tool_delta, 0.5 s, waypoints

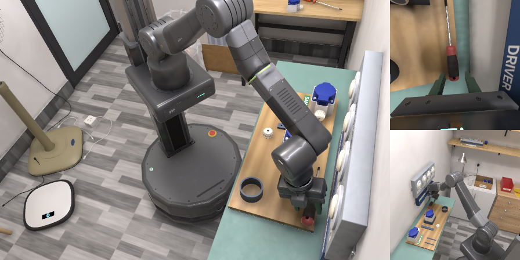R 181 872 411, 24 97 -10, 90 -26 -36, 47. Base. Camera 1750, -11 77 63, 99 15 0

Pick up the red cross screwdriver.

R500498525500500499496 B500500500
